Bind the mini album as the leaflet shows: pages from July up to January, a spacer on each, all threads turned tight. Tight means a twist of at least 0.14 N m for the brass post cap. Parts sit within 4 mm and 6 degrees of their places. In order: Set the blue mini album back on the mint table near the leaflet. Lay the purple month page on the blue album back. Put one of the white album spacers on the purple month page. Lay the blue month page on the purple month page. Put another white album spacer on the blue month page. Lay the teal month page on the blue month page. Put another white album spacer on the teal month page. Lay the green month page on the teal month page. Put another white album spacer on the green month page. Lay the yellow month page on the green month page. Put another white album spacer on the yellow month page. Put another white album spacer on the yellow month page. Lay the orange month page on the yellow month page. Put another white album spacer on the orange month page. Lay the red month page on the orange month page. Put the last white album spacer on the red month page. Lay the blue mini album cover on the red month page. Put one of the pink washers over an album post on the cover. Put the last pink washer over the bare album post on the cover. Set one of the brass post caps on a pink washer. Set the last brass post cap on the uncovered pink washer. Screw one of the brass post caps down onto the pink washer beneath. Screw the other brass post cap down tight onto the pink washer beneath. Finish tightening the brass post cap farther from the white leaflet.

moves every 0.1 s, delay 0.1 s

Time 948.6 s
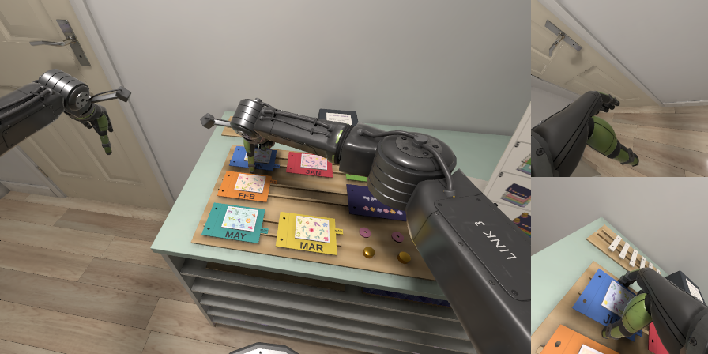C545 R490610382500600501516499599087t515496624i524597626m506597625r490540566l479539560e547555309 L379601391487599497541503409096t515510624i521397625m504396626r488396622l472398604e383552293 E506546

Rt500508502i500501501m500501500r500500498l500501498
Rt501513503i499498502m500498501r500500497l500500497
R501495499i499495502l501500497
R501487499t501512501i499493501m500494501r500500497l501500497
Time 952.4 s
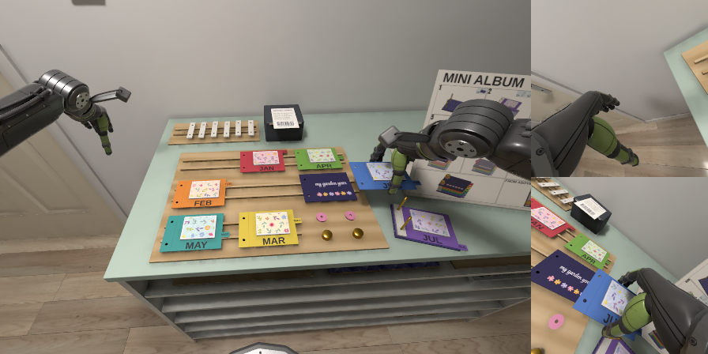C545 R566593347500600501500499600086t515497625i523598626m506598625r490542556l478542551e621549268 L379601391487599497541503409096t515510624i521397625m504396626r488396622l472398604e383552294 E506546

B500500433
B500500440
B500500450
B500500462
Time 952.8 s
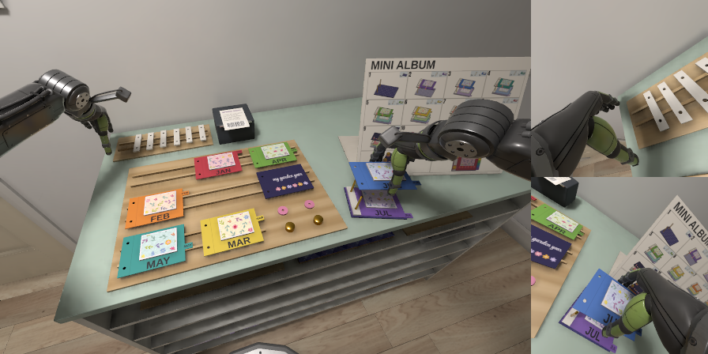C545 R566593347500600501500499600086t515497625i523598626m506598625r490542556l478542551e621549268 L379601391487599497541503409096t515510624i521397625m504396626r488396622l472398604e382552294 E506546

B500500477
R500499499 B500500491
hold
hold
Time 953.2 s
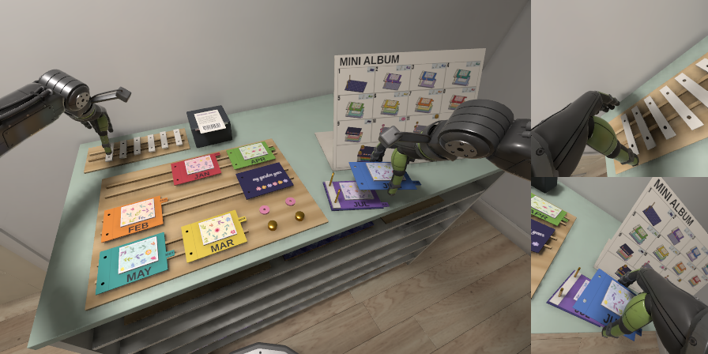C545 R566593347500600501500499600086t515497625i523598626m506598625r490542556l478542551e621549268 L379601391487599497541503409096t515510624i521397625m504396626r488396622l472398604e382552294 E506546

hold
hold
R493501500500499500500
R485502502500498500500
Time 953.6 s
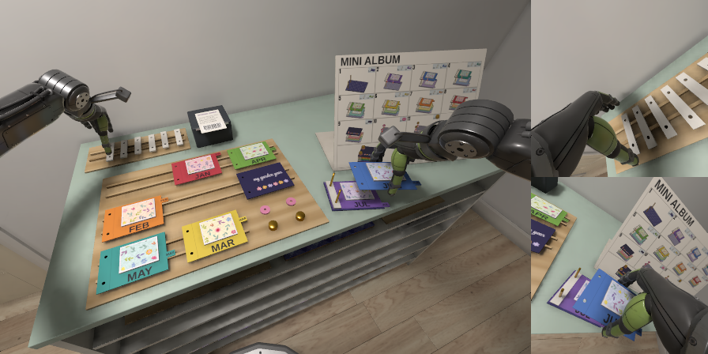C545 R566593347500600501500499600086t515497625i523598626m506598625r490542556l478542551e621549268 L379601391487599497541503409096t515510624i521397625m504396626r488396622l472398604e383552294 E506546

R479504503500498500500
R477505504500497500500
R484508502
R492509501500499500500
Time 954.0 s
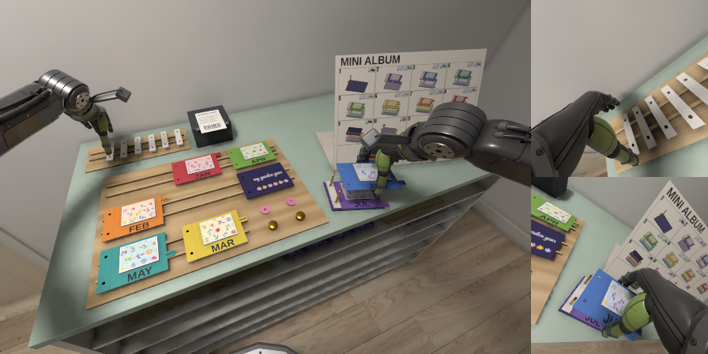C545 R558595349500600501496499600086t515497625i523598626m506598625r490542556l478542551e618550274 L379601391487599497541503409096t515510624i521397625m504396626r488396622l472398604e383552294 E506546

R497508499
R500506499
R501505499
R501505499
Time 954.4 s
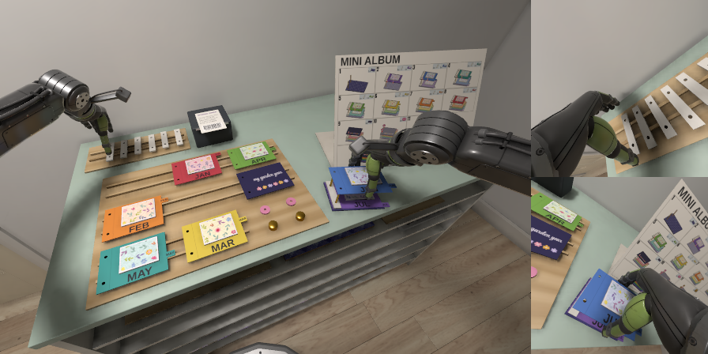C545 R555599349500600501495499600086t515497625i523598626m506598625r490542556l478542551e616551276 L379601391487599497541503409096t515510624i521397625m504396626r488396622l472398604e383552294 E506546

hold
hold
hold
R500505499 L496502496
